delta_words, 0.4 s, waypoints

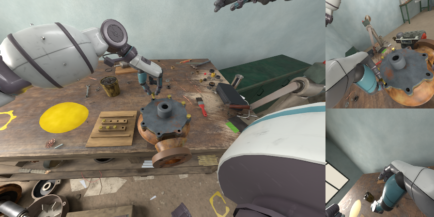R 280 51 662, -88 38 -30, -31 2 95, 84, tips 21 6 153, 30 110 155, 6 110 155. L -46 330 406, 4 100 0, -100 4 -3, 3, tips 21 -41 153, 24 -73 155, 9 -56 79. Base. Head -38 48. Camera 558, 0 74 67, 100 0 0

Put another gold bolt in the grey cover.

R right 0 close 1t500500500i500500500m500501500 L right 1 down 8 near 2 tipaway 1 tipleft 1 close 3t502487496i502513495m500501501 B500500500
